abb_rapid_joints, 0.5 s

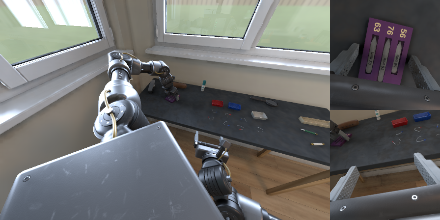R joints 66 -11 -117 112 56 -74 -139, 389 235 877, 64 71 -31, 74 -67 0, 99. L joints 105 87 -123 90 -51 -10 -65, 450 688 777, 37 16 -91, 40 -92 0, 89. Torso joints 626. Camera 86 74 1325, 31 64 -70, 90 -43 0
T_ROB_R: MoveAbsJ [66.4,-11.4,-117.4,112.3,56.3,-74.1,-139.2], vmax, fine, tool0;
T_ROB_R: g_MoveTo 98.9;
T_ROB_L: MoveAbsJ [105.5,86.7,-122.7,90.3,-51.2,-10.0,-64.6], vmax, fine, tool0;
T_ROB_L: g_MoveTo 89.5;
Set_torso [625.8];

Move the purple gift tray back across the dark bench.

T_ROB_R: MoveAbsJ [66.6,-11.5,-117.6,112.4,56.6,-74.2,-139.3], vmax, fine, tool0;
T_ROB_L: MoveAbsJ [107.4,88.0,-120.7,92.0,-55.2,-10.8,-64.6], vmax, fine, tool0;
T_ROB_L: g_MoveTo 103.6;
